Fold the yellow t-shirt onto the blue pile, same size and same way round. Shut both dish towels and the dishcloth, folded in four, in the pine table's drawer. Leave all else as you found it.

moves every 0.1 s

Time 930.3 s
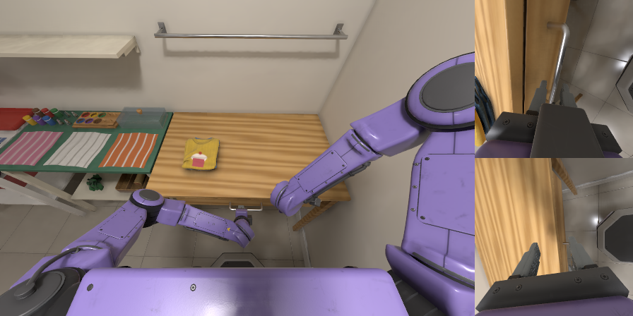C555 R548657313521590537505537407057e576533296 L507703314501577564499564423041e433622290 E500554

R500500500500500500513 L498475469494499500519e486503494
L495477466492498500500
R500500500500500500510 L493478465490498500514
L490479465489498500500
R500499500500500500509 L488478467488499501514e482500495
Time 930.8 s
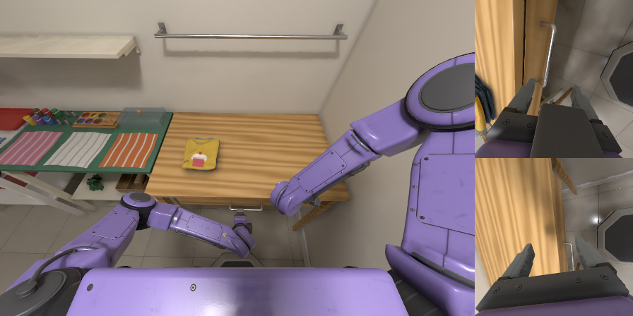C555 R548658313521590537505537407080e576534296 L505693301500584555501555416074e427622288 E500554

L486476470488499501500
R500499500500500500505 L484476473488500501507
L484478478490500500500
L487483484492500500500
L492490491
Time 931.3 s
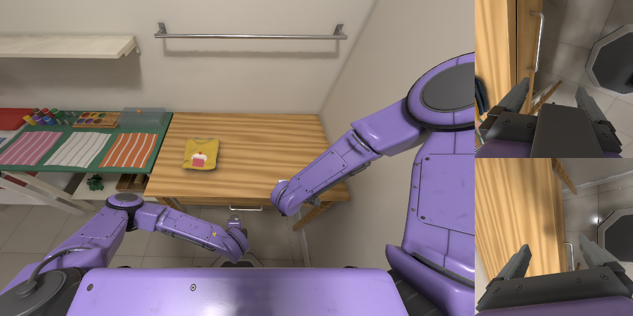C555 R548657313521590537505537407094e576533296 L499684290500591542501542409094e419621287 E500554

L496495496
hold
L499499499499500500500
hold
L500500500
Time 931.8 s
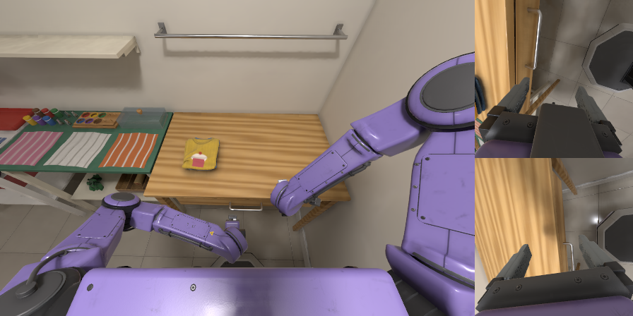C555 R548657313521590537505537407094e576533296 L498683289500592539501539408094e417620287 E500554

hold
hold
L500500500
hold
hold
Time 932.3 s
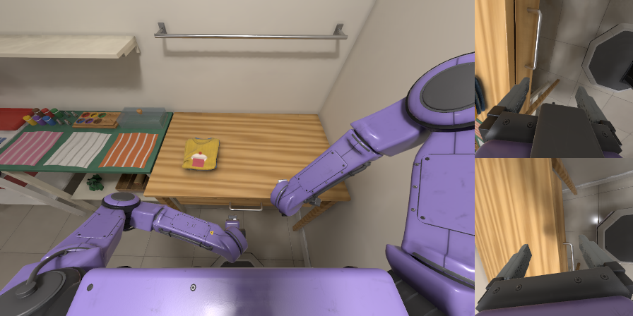C555 R548657313521590537505537407094e576533296 L498683289500592539501539408094e418620287 E500554

hold
hold
hold
hold
hold
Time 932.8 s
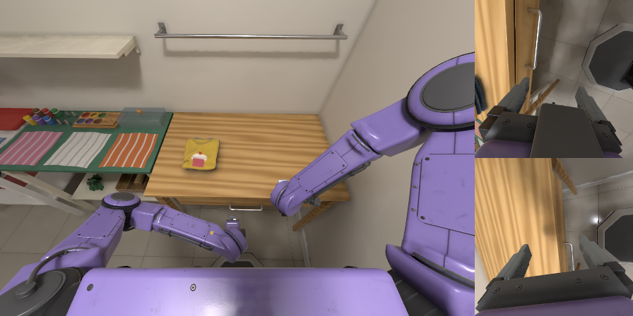C555 R548657313521590537505537407094e576533296 L498683289500592539501539408094e418620287 E500554

done
